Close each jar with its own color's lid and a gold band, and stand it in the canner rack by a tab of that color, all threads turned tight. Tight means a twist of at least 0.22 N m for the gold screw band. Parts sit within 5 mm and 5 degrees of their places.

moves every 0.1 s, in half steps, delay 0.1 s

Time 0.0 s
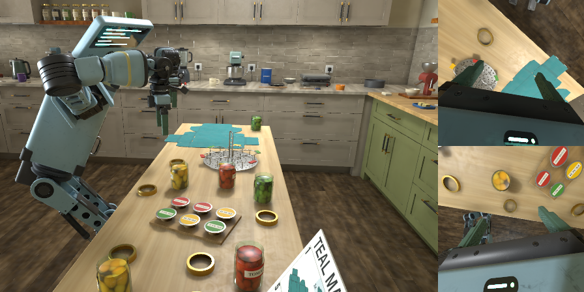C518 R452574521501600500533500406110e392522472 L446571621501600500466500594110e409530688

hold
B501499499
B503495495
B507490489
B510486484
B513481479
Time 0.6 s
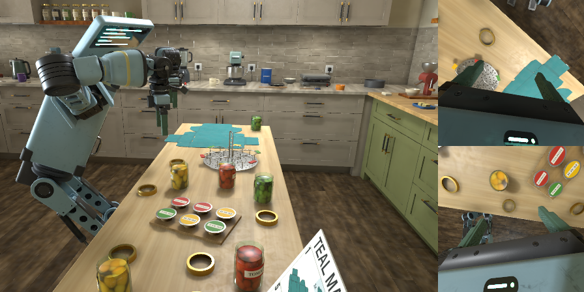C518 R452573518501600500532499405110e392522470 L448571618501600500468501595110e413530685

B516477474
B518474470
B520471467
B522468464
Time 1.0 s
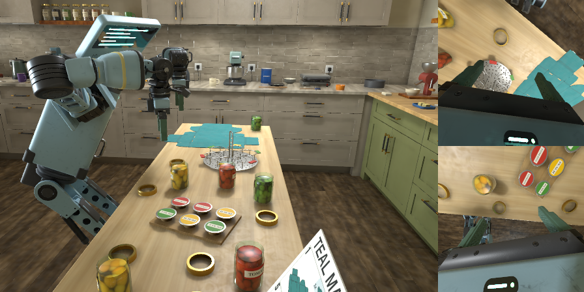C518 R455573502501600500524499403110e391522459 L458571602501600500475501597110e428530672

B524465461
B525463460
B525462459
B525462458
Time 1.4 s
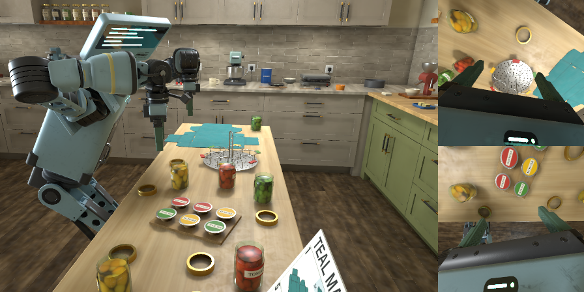C518 R457574478501600500513499401110e389522443 L472571577501600500487500599110e451530650

B525463458
B524464459
B523465461
B522467463
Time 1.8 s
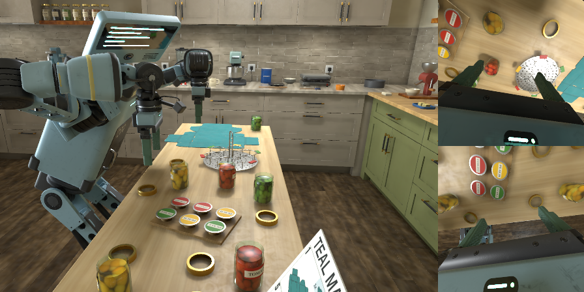C518 R456574451501600500500500400110e384522426 L484571548500600500500500600110e472530623

B521470466
B519473470
B516476474
B513480478
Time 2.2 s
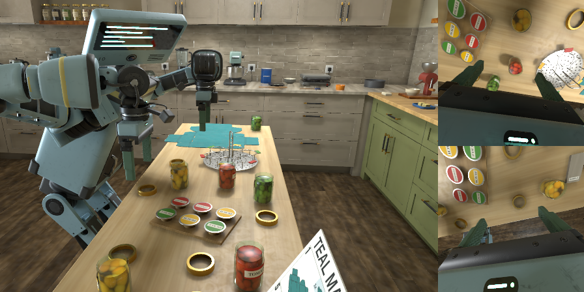C518 R453574432501600500491500400110e378522412 L490571525500600500509500600110e486530599

B511485482
B508489488
B504494493
hold
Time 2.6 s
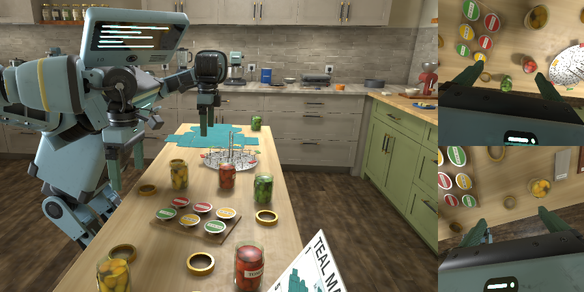C518 R450574419501600500484500401110e374522405 L493571510500600500515500599110e493530585

hold
hold
hold
hold
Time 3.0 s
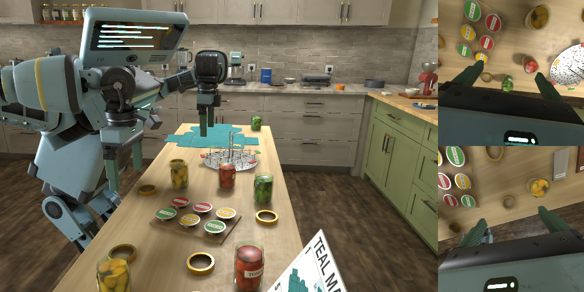C518 R450573418501600499484499401110e374522404 L493571509501600499516500599110e493530585

hold
hold
hold
L502500501
L504502501498502499500
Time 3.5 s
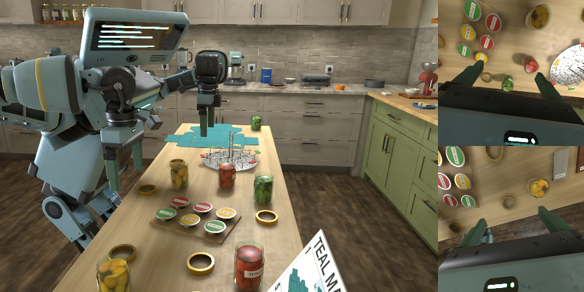C518 R450574418501600499484499401110e374522404 L493571509500600499516500599110e493530585

L510502503499506498500
L517504507497510495500
L522506509498514493500
L528506512496516493500
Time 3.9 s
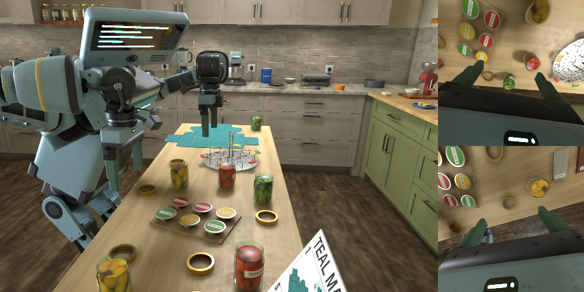C518 R450574418501600499484500401110e374522404 L495571509502600498520501598110e494530586

L533506514497520491500
L537508517495522488500
L540510518496526486500
L548510522498530485500
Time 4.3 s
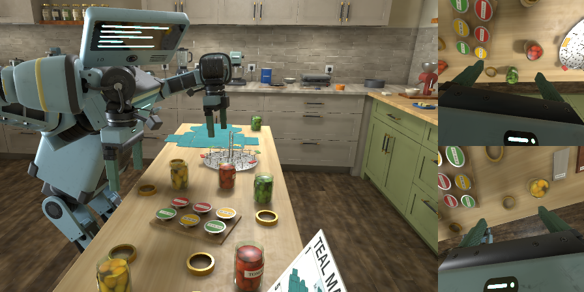C518 R450574418501600499484500401110e374522404 L503573513510599494537502593110e495532591

L551510525499532481500
L554512530500534479500
L555512533500536477500e507520548
L558512536503538476500e506524550
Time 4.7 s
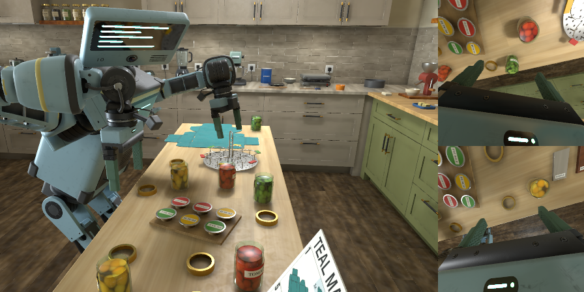C518 R450574418501600499484500401110e374522404 L514576519523597489559495581110e497535599

L559510540505542474500e504520549
Re500500500 L558510544510542472500e502522551
L557510546513544469500e499524552
L557508548515544469500e496522555
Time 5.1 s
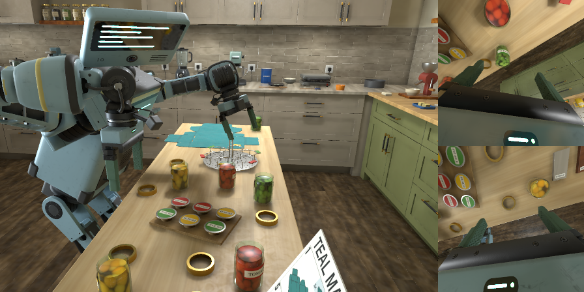C518 R450574418501600499484500401110e374522404 L527578528538591485578476558110e497540610

L556506552520544468500e494522557
L553504555523546465500e491524560
L548506558527546466500e488526561
L545504559531544465500e485520556
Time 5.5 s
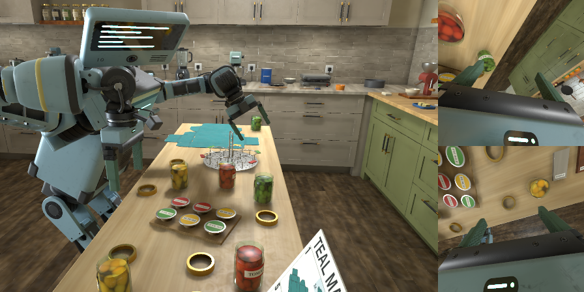C518 R450574418501600499484500401110e374522404 L538579538553583483583452528110e496545623

L541502558534542464500e483522558
L535500558535540465500e480520554
L531500559539540466500e478522554
L527494558541538466500e476520553
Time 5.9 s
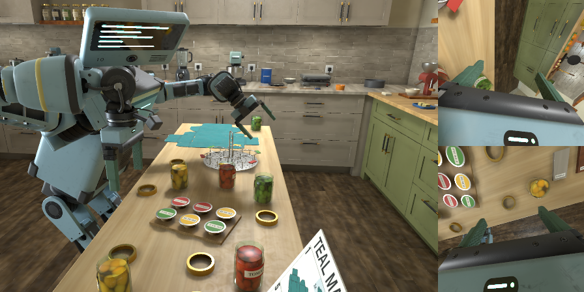C518 R450573418501600499484499401110e374522404 L548579553570569484567428481110e492550635

L521502556543536469500e475522551
L519492556545534467500e474518546
L513494554547530468500e472516546
L508494550545528469500e471514541
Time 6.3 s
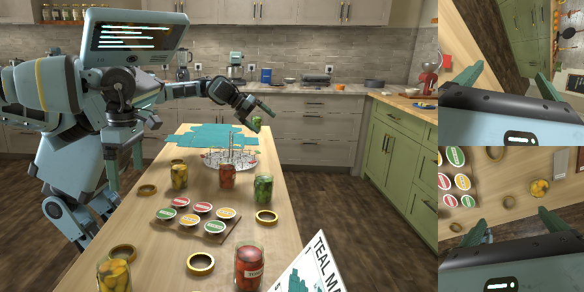C518 R450574418501600499484500401110e374522404 L552579566581556485538429442110e486554647

L505490545544526471500e469512543
L502494542545524476500e470514539
L501490540543520475500e471510535
L497494537542518477500e471510533
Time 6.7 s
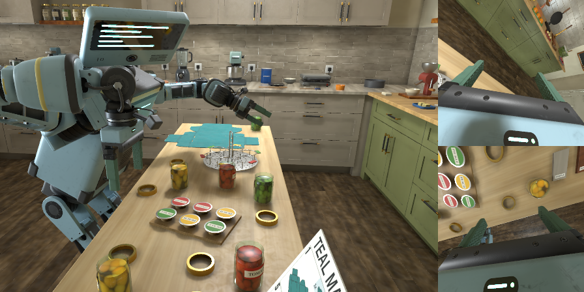C518 R450573418501600499484499401110e374522404 L553577575588545485514445418110e480557656

L494490534540516478500e473508529
L493492529537514482500e476506524
L495494526532512484500e476506524
L494492521529510486500e480504519
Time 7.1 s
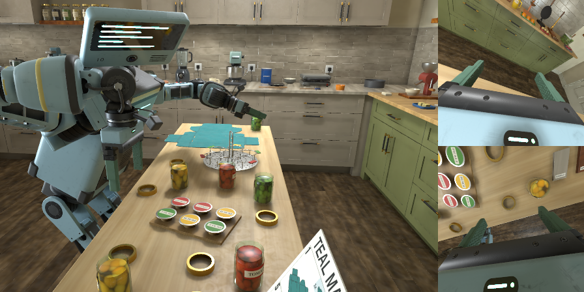C518 R450574418500600499484500401110e374522404 L552575583593533486495475403110e474559662

L494492519527508487500e483502516
L495496515522508490500e483502516
L495496511517506492500e486504513
L495496509512504493500e489502509
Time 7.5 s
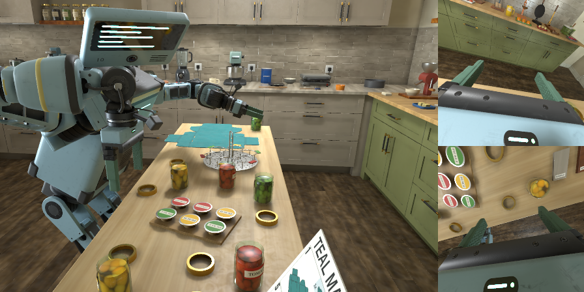C518 R450574418501600499484500401110e374522404 L550573587595528486487495401110e469559666

L498500506507502496500
hold
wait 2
R500502500502502501500
R502506499502506499500e499512496
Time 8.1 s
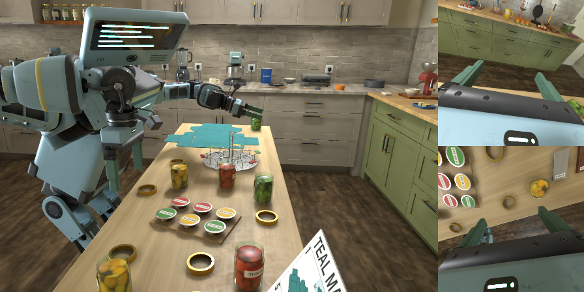C518 R450574418501600499484499401110e374522404 L550573588596526486486500401110e468560667

R504512495505512497500e497524491
R506516495509516497500e498534487
R507520496511518497500e500538485
R511526497511522497500e503544484
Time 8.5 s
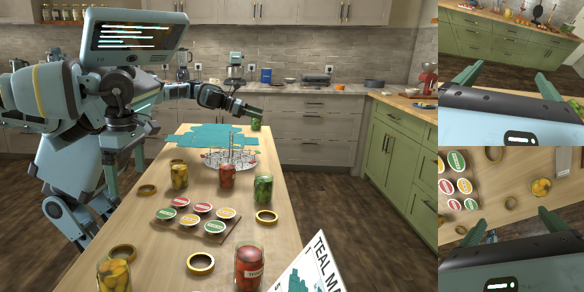C518 R450576417502600504476504403110e374527402 L550573588596526486486500401110e468560667

R517530499513526498500e508550481
R522534504515526498500e512556481
R526538510517526499500e522560482 L500500500
R533540514518526501500e528562481
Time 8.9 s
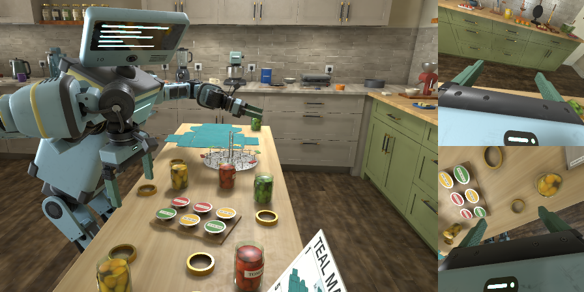C518 R453581417505599512461513409110e375538399 L550573588596526486486500401110e468560667

R539540522518526503500e541560483
R546540528515526505500e548556485
R550536536513524506500
R555532541512522510500
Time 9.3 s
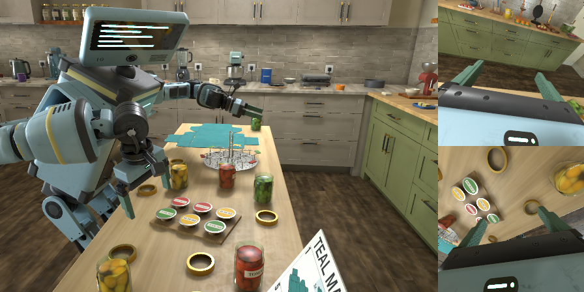C518 R461590421507597524443524421110e383551395 L550573588596526486486500401110e468560667

R557530548509522511500e574544495
R558526551505520512500e575524499
R556516550499516510500e578512504
R554512551495516511500e579504507
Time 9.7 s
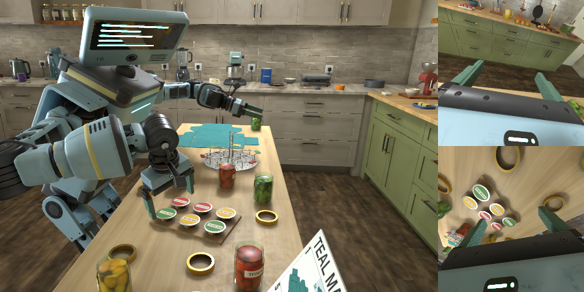C518 R475598432504595531427524436110e400560394 L550573588596526486486500401110e468559667

R552510551493516510500e581494514
R549504546489516509500e577486516
R544500540486514506500e572478519
R540500535484514506500e563476519
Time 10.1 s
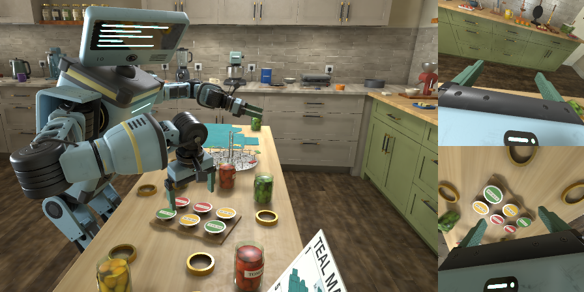C518 R486600443500597526418515444110e417559397 L550572588596526486486500401110e468559667

R537494530482514503500e558468521
R532494524482514503500e553466524
R528492519483512501500e542468521
R523492513484510499500e532468518
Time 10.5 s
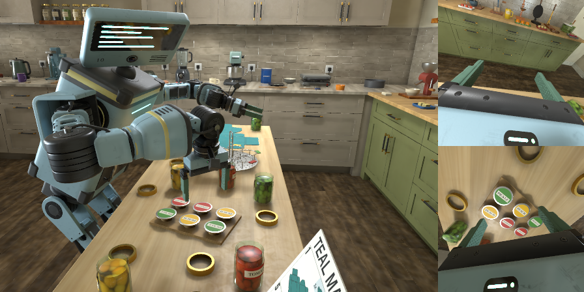C518 R495599449499599513412505452110e431552402 L550573588596526486486500401110e468560667

R519492508486510498500e527476516
R515490506490508499500e523480515
R509496505492504500500e516484511
R506496502494502498500
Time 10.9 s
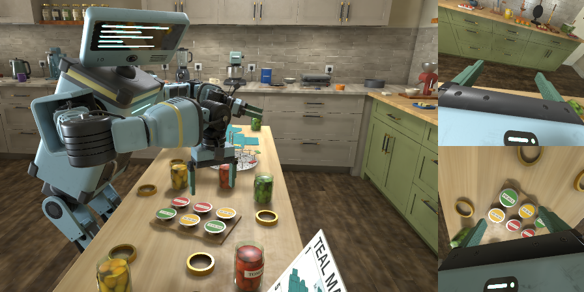C518 R499597451500600503409501458110e437547406 L550573588596526486486500401110e468560667

R502500501
hold
hold
R500526500500500500471
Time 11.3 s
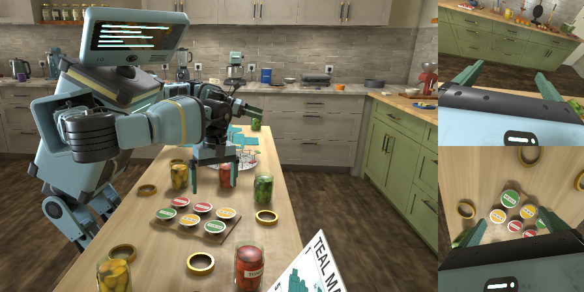C518 R500597452500600500408500460110e438546407 L550573588596526486486500401110e468560667

R500554500
R498574499
R500576500502500501500
R500560500e504516501
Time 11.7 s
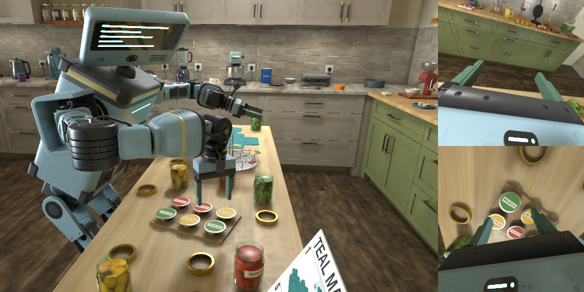C518 R500609452500600500408500460081e438550406 L550573588596526486486500401110e468560667

R500536500e502508501
R500516500
hold
hold
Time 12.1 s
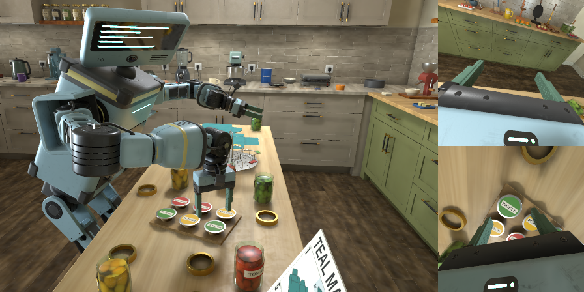C518 R500616452500600500408500460081e439553406 L550573588596526486486500401110e468560667

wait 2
R504516499
R507534498
R504546499
R502550499
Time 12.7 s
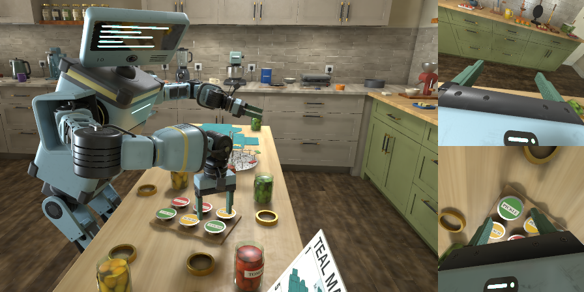C518 R501620452500600500408500460081e439555407 L550573588596526486486500401110e468560667

R502538499
R500524500501500498480
hold
hold
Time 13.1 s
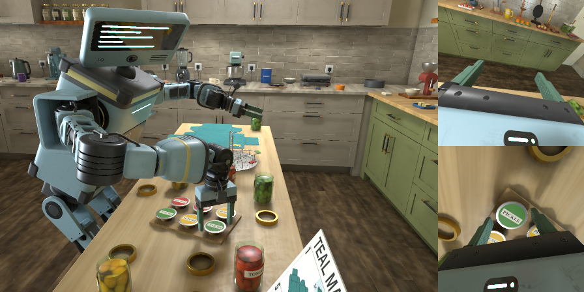C518 R501628451500600500408500460081e440558407 L550573588596526486486500401110e468560667

hold
hold
hold
R502472501
R504440501e500470500
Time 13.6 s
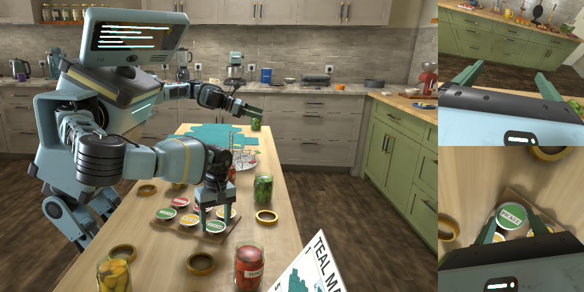C518 R501628452500600501408501460065e440558407 L550573588596526486486500401110e468560667

R512410510e508458507
R521396521498500501500e522456517
R537398536e539458530
R554414551e555462546
